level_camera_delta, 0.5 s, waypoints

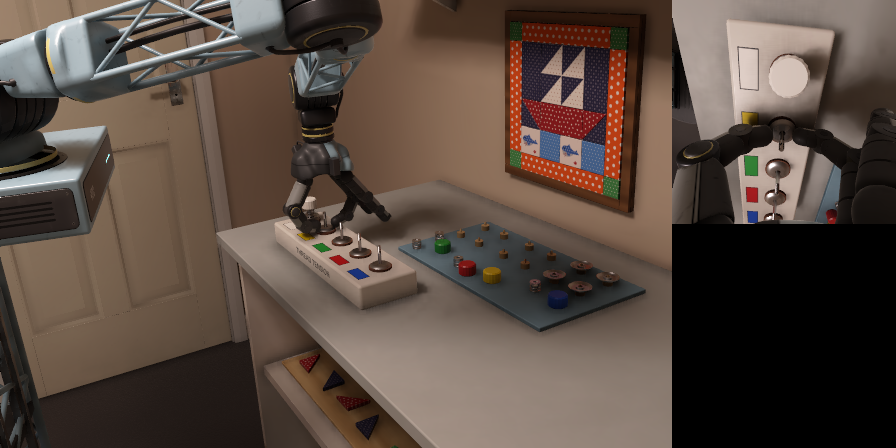R -59 487 1306, 0 100 0, 88 0 48, 23, tips 0 -26 158, 30 115 165, 0 20 160, -30 115 165. Base. Camera 541, -3 35 94, 100 8 0

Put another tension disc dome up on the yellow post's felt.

R500499500500500500502t500499500i500500499m500501500r500500499 B500500500
